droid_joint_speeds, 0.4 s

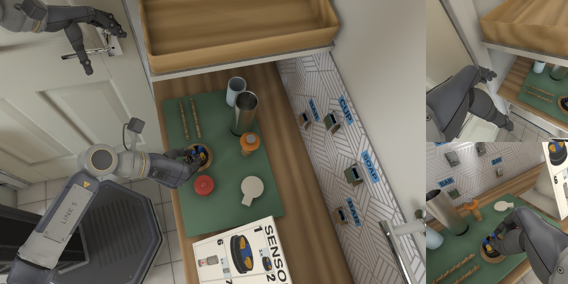R joints -58 -1 11 87 -53 -64 137, 466 -19 78, 61 39 -68, 52 -86 -3, 0, tips 15 36 125, 16 58 125, 6 44 69, -10 41 61, -22 40 55. L joints 11 -17 1 143 2 -82 37, 354 226 242, 27 -34 -90, -77 -63 1, 96, tips 15 12 123, 21 -106 124, 4 -106 125, -13 -107 122, -28 -104 102. Torso joints 740. Base. Camera 410 -261 786, 15 34 -93, 93 -36 2

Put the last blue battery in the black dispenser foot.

[0.02, 0.01, 0.00, -0.18, -0.05, 0.12, 0.13, 1.00, 0.000, 0.000, 0.000, 0.000, 0.000, 0.000, 0.000, 0.000, 0.000, 0.000, 0.000, 0.000, 0.000, 0.000, 0.000, 0.00, 0.00, 0.00, 0.00, 0.00, 0.00, 0.00, 0.00, 0.000, 0.000, 0.000, 0.000, 0.000, 0.000, 0.000, 0.000, 0.000, 0.000, 0.000, 0.000, 0.000, 0.000, 0.000, 0.000, 0.000, 0.000, 0.000]
